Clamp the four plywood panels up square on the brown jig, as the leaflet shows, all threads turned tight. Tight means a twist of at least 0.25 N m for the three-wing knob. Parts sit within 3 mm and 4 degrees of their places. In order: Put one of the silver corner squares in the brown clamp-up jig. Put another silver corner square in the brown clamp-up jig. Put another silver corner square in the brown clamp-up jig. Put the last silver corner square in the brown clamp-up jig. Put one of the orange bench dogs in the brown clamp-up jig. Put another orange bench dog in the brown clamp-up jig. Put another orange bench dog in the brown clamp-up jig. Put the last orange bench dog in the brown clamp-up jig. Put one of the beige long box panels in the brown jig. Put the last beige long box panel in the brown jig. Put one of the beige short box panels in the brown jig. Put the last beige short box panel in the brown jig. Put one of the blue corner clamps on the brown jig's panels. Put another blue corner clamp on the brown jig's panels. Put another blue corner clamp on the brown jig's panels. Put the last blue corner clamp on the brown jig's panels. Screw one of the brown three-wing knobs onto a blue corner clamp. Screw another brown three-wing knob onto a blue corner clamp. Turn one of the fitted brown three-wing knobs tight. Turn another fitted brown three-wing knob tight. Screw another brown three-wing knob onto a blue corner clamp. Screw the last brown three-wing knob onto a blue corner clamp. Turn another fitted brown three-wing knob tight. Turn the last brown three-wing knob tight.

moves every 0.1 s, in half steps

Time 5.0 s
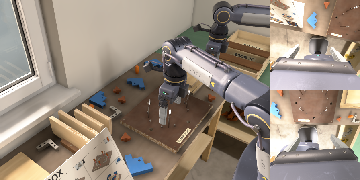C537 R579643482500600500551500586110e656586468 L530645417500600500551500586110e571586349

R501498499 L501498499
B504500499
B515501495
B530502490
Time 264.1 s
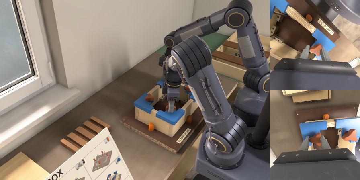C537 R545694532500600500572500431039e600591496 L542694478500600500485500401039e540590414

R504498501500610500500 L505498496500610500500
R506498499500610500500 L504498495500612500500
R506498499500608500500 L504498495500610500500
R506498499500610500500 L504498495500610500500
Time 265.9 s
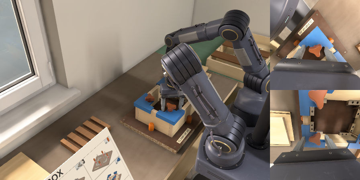C537 R547694532500600500458500409068e593596483 L542694477500600500402500483068e534594411

R499500502500392500500 L501498506500392500500
R497498500500384500500 L499498504499384502500
R497498498499384502500 L498498503499384502500
R497498498499388502500 L499498502500386500500
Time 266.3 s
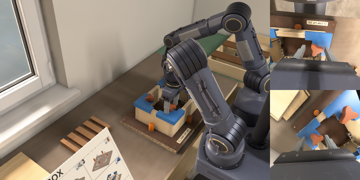C537 R546694532500600500541499409068e598592493 L542694478500600499448499414068e538591414

R500498497500388500500 L499498502500388500500
R499498494500386500500 L496498499500386500500
R501498496500388500500 L497498498502388501500
R501498496500386500500 L498500496499384502500
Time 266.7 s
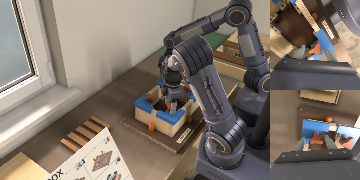C537 R545694531501600500596499471068e602590502 L541694478500600500531500405068e543589415

R502500494499386502500e515498533 L500500497500386500500
R504500495499386502500 L500498497500386500500
R505498494500388500500 L499498494500388500500
R505498496500386500500 L499498494500384500500
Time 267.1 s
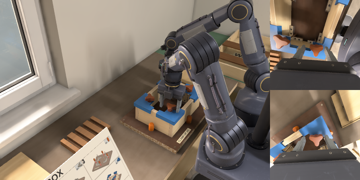C537 R545694530500600500584500554068e606590510 L540694477500600500593500462068e546587416

R505500496500386500500 L502500494500384500500
R507498498500386500500 L502500494500386500500
R507498498500384500500 L502498494500386500500
R506500499500386500500 L505498496500386500500
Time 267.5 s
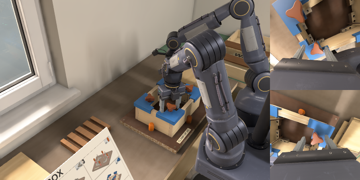C537 R546694530500600500512500599068e610590517 L540694476500600500588499547068e550586416

R506500502500386500500 L505498496500384500500
R506498502500388500500 L505498496500388500500
R507498500500386500500 L505500496500386500500
R506500502500386500500 L507500498500386500500
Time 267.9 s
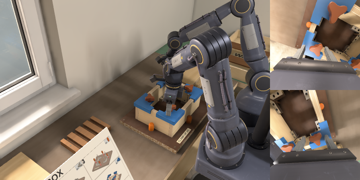C537 R547694530500600500441500580068e613592524 L541694476500600500532500595068e554584417

R503500502500384500500 L507498500500384500500
R502498504500386500500e505508524 L506498502500384500500
R502498504500388500500 L504500501500386500500
R500498503500386500500 L504500501500386500500
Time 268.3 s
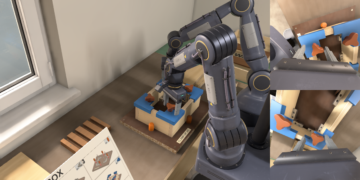C537 R548694531500600500400500495068e614594530 L542694476500600500438500579068e558583420

R500500503500386500500 L505498504500386500500
R500500503500386500500 L504498505500386500500
R499498502500408500500 L503498502500408500500
R497498500500436500460 L502500501502436501460
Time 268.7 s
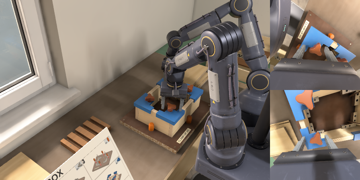C537 R547694532500600500434500425068e615596536 L543694477500600500401500511068e563582423

R500498500500464500460 L501500498502464501460
R501498498500488500460 L501500498500488500460
L501498498
L501498498500500500470
